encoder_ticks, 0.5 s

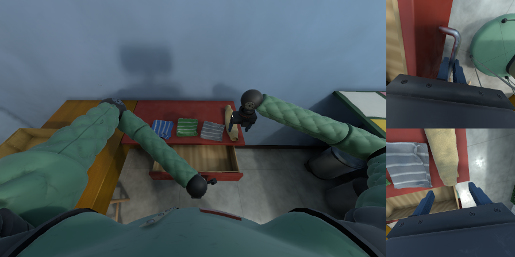R joints 47 57 -59 129 68 -98 64, 573 -253 866, 0 0 -100, -1 -100 0, 83. L joints 69 16 -128 133 32 -86 42, 331 -18 671, 27 0 -96, -96 1 -27, 12. Torso joints 682. Base. Head 0 52. Camera 138 -3 1434, 61 0 -79, 0 -100 0
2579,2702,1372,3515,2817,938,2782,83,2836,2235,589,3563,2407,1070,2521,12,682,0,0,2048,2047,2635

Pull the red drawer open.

2579,2702,1371,3515,2817,939,2782,83,2831,2230,587,3568,2417,1072,2528,0,682,0,0,2048,2049,2634
